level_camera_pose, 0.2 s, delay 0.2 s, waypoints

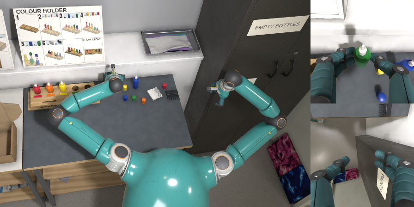R 445 1304 933, -6 97 25, -19 -25 95, 53, tips 0 -36 145, 12 34 147, -12 34 147. L -75 1411 1109, -11 65 75, 99 0 14, 27, tips 0 23 145, 12 -21 146, -12 -22 146. Base. Camera 1526, 9 83 55, 99 -11 0
R611826483494597525481475595053t500500500i500500500m500500500 L481853527489565575599500514027t500500500i500500500m500500500 B500500500

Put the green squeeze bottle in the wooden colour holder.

R611826483494597525481474595053t500501500 L466847522481565573597499526013t500491497i500508498m500507498
